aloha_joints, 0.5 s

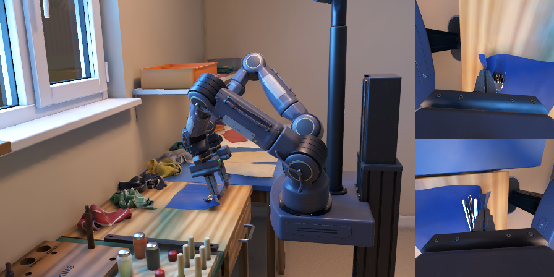R joints 9 40 16 106 -32 61 -59, 387 -184 821, -30 0 -95, -95 1 30, 2. L joints -12 57 24 92 -31 65 -35, 388 -23 822, -30 1 -95, 95 0 -30, 2. Torso joints 469. Base. Camera 44 1354 1353, 25 -94 -23, -97 -25 -4
[-0.216, 1.003, 0.422, 1.597, -0.540, 1.136, -0.609, 0.02, 0.152, 0.700, 0.272, 1.845, -0.555, 1.056, -1.035, 0.02, 0.469, 0.000, 0.000, 0.000]

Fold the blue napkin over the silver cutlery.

[-0.165, 1.164, 0.440, 1.307, -0.442, 1.403, -0.762, 0.05, 0.149, 0.903, 0.263, 1.534, -0.480, 1.344, -1.136, 0.00, 0.469, 0.000, 0.000, 0.000]
